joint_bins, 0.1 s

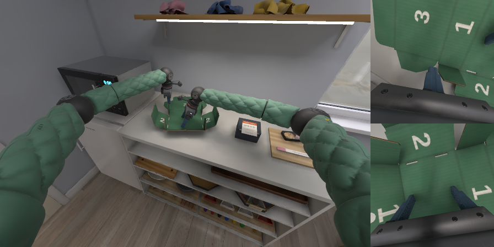R joints 78 29 -86 87 94 -66 -36, 860 14 18, 0 43 -90, 100 0 0, 89. L joints 83 23 -83 64 77 -84 -49, 1021 116 65, 14 -1 -99, -99 -1 -14, 0. Torso joints 648. Base. Head 0 38. Camera 150 0 559, 78 0 -62, 0 -100 0

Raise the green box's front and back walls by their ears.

128 128 128 128 128 128 128 208 127 131 128 134 125 130 132 0 128 128 128 128 128 128
